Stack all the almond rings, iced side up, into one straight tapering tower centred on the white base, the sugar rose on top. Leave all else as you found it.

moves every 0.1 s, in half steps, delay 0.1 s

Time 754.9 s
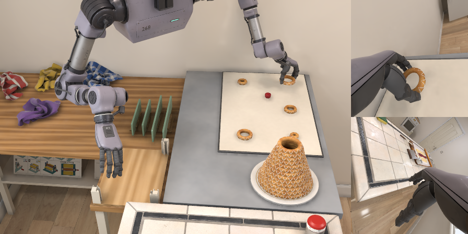C537 R435753528475596485553500415096t515488623i526605624m505606625r484606622l460602603e388734616 L628794719500600500415500448069t515497625i524414625m505412625r488457556l472460551e569683742

L492474400498536500500
L492474400500536500500
L492472400500536500500
L488472399500538500500
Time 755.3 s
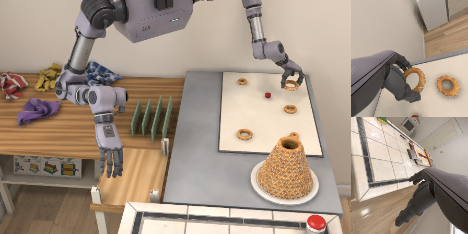C537 R435753528475596485553500415096t515488623i526605624m505606625r484606622l460602603e388734616 L626788697500600500404500473069t515497625i524414625m505412625r488457556l472460551e572682740

L488474401500536500500
L486474399498536500500
L484472397498538500500
L484472401500538500500
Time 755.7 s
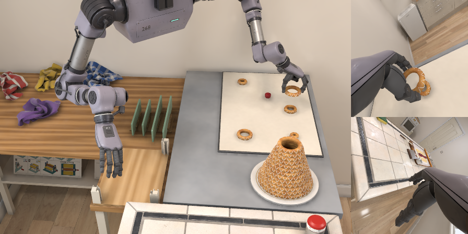C537 R435753528475596485553500415096t515488623i526605624m505606625r484606622l460602603e388734616 L623782675500600500400500501069t515497625i524414625m505412625r488457556l472460551e570689738

L484474401500536500500
L482472401498536500500
L482472401498536500500
L480472403500536500500
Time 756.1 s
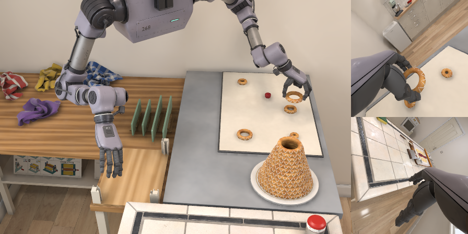C537 R435753528475596485553500415096t515488623i526605624m505606625r484606622l460602603e388734616 L620776654500600500404500528069t515497625i524414625m505412625r488457556l472460551e564704733

L478472399500538500500
L478474403500536500500
L478472401500536500500
L476472402500538500500t502488500
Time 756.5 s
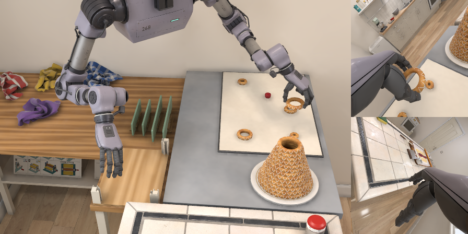C537 R435753528475596485553500415096t515488623i526605624m505606625r484606622l460602603e388734616 L615770632500600500415500553069t515497625i524414625m505412625r488457556l472460551e557722718

L476472404500538500500
L474472404500536500500
L474472404498536500500
L475472406498536500500
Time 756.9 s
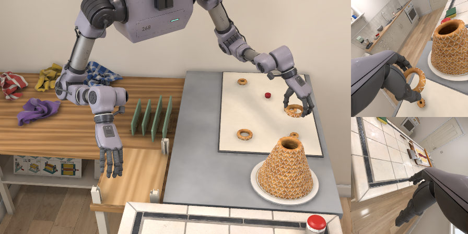C537 R435753528475596484553500415096t515488623i526605624m505606625r484606622l460602603e388734616 L609764610500600500433500574069t516497624i524414625m505412625r488457556l472460551e551734696

L472472404500536500500
L470478402500536500500
L468484402500538500500
L469490406500536498500
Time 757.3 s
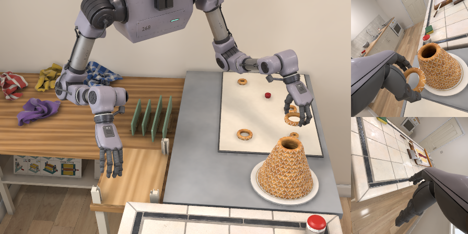C537 R435753528475596484553500415096t515488623i526605624m505606625r484606622l460602603e388734616 L604759592500600500453500588069t516497624i524414625m505412625r488457556l472460551e548738677

L469494406500536498500
L469496410500534500500
L474498424500530500500t500487500
L480502445500522500500
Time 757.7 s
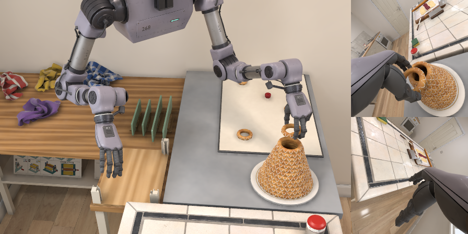C537 R435753528475596485553500415096t515488623i526605624m505606625r484606622l460602603e388734616 L597758572500600500477500597069t516497624i524414625m505412625r488457556l472460551e544737655

L488502469498512500500
L495502488
hold
L500500500
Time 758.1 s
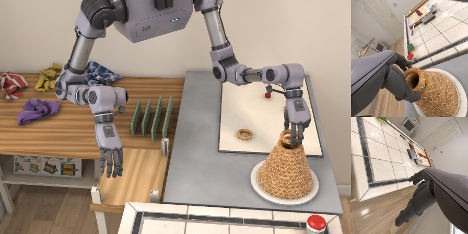C537 R435753528475596485553500415096t515488623i526605624m505606625r484606622l460602603e388734616 L594758566500600499486501599069t515497624i524414625m505412625r488457556l472460551e543735647

hold
L500500500
L500506498
L500514498502500500500
L500520498
L500520498
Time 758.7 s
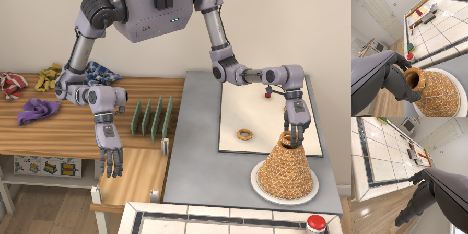C537 R435753528475596485553500415096t515488623i526605624m505606625r484606622l460602603e388734616 L594760565500600500485500599069t515497624i524414625m505412625r488457556l472460551e542735647

L500518500
L500514500t500491501i500505500m500504500
L500508500t500497500i500502500m500501500
Lt500501500i500499500m500499500
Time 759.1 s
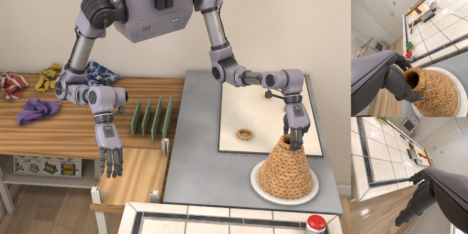C537 R435753528475596485553500415096t515488623i526605624m505606625r484606622l460602603e388734616 L594764565500600500485500599069t515497624i524414625m505412625r488457556l472460551e542736648

hold
Li500499500m500499500
Lt501500500i500499500m500499500
Lt500502500i500497500m500497500
Lt500506500i501491500m500492500r500501503l500501502
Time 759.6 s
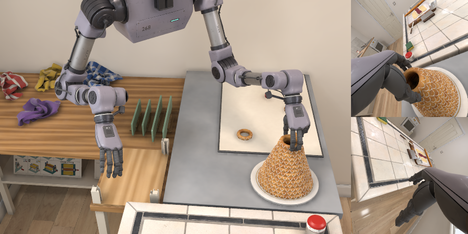C537 R435753528475596485553500415096t515488623i526605624m505606625r484606622l460602603e388734616 L594764565500600500485500599074t516500624i524412625m505410625r488457556l472460551e542736648

Lt500508500i501489500m500491500r500502506l501502505
Lt500505500i501492500r500503507l501503505
Lt500501500i500497500r500501506l500502505
Lt500498500r500500504l500501504
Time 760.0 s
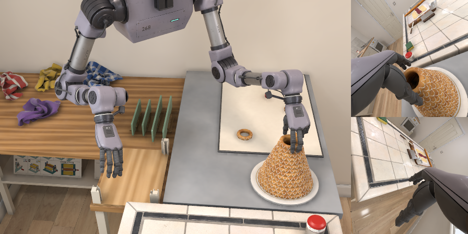C537 R435753528475596485553500415096t515488623i526605624m505606625r484606622l460602603e388734616 L594764565500600500485500599091t515507624i525401625m505401626r489460561l473462555e542736648

Li500501500r500500503l500500503
hold
hold
hold
L500486500
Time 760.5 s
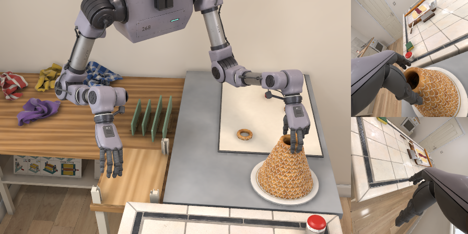C537 R435753528475596485553500415096t515488623i526605624m505606625r484606622l460602603e388734616 L594764565500600500485500599089t515505624i525402626m505401625r489460566l473463559e542736648

L498472500t500498500i500501500m500501500
L497462508i500501500
L490462523502500502500t500494501i500503500m500503500r500500499
L482472546t499499500i500501500m500501500r500500501
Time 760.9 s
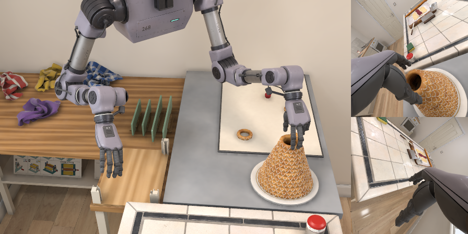C537 R435753528475596485553500415096t515488623i526605624m505606625r484606622l460602603e388734616 L594758567500600500485500599086t516503624i525403626m505402625r489460566l473463559e542736648

L471488566t500498500r500500501
L463500587t500495500i500502500m500502500r500500499
L459508597t500499500i500501500m500501500r500500499
L460520599t500502500m500501500
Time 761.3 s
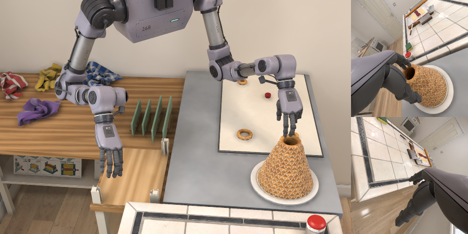C537 R435753528475596485553500415096t515488623i526605624m505606625r484606622l460602603e388734616 L588755579500600501485499599082t515500625i525404626m505403625r489460566l473463559e539739659

L459532595i500499500r500500501
L463548589
L466560583
L468570579
